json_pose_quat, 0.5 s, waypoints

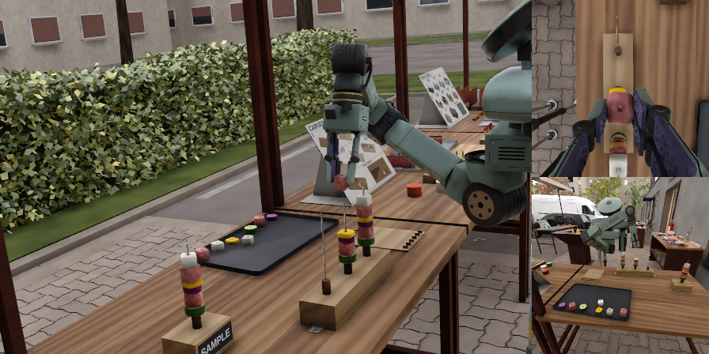R 480 279 1098, 1 29 -96, 100 0 1, 27. Base. Camera -79 1475 1437, 52 -82 -24, -86 -51 -9
{"arm": {"position": [0.480, 0.279, 1.098], "rotation": [0.100, -0.701, -0.698, -0.105], "gripper": 0.027}, "base": [0.000, 0.000, 0.000]}

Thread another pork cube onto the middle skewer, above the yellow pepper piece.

{"arm": {"position": [0.477, 0.281, 1.091], "rotation": [0.106, -0.699, -0.700, -0.103], "gripper": 0.023}}
